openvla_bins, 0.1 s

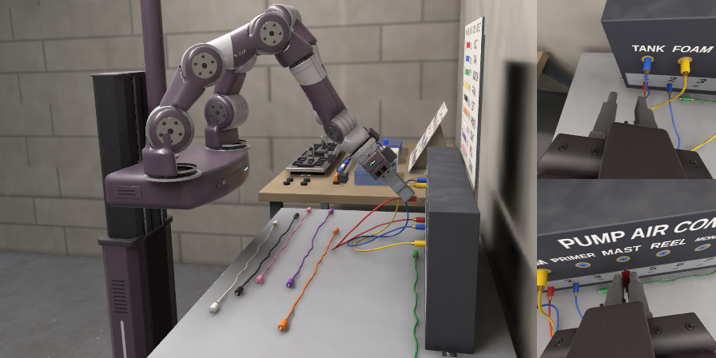R 323 35 1337, 68 72 -9, -26 13 -96, 12. L 327 -31 1556, 75 65 14, -24 46 -85, 29. Base. Camera 510, -3 -98 -21

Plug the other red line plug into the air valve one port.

132 128 127 128 128 128 0 128 128 128 128 128 128 80 128 128 128
